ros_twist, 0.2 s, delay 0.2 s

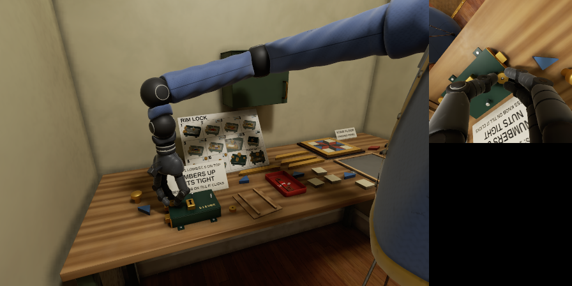R 703 85 64, 0 -1 -100, 97 23 0, 11, tips 0 -16 175, 15 17 178, -15 17 178. Base. Camera 160 427 484, 66 -68 -34, -73 -68 -5

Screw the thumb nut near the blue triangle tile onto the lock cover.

twist: {linear: {x: 0.005, y: -0.003, z: 0.002}, angular: {x: 0.01, y: 0.01, z: 0.71}}
gripper: {position: 0.020}
thumb: {thumb_x: 0.000, thumb_y: -0.009, thumb_z: 0.001}
index: {index_x: 0.000, index_y: 0.015, index_z: 0.002}
middle: {middle_x: 0.000, middle_y: 0.014, middle_z: 0.002}
cmd_vel: {linear: {x: 0.000, y: 0.000}, angular: {z: 0.00}}
